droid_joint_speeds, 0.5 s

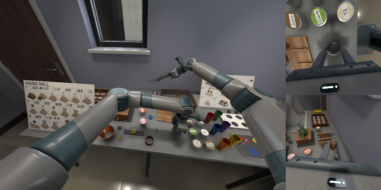R joints 84 26 -75 60 -66 54 -44, 854 -53 269, 32 76 -57, 92 -39 0, 27. L joints 79 -6 -95 86 79 -85 2, 507 -174 36, 0 0 -100, -100 2 0, 57. Torso joints 702. Base. Camera 144 6 640, 78 8 -62, 10 -100 0

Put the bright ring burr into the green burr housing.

[0.00, 0.00, 0.00, 0.00, 0.00, 0.00, 0.00, 1.00, 0.31, 0.04, 0.24, 0.11, 0.30, -0.23, 0.04, 0.64, -0.002, 0.000, 0.000, 0.000]
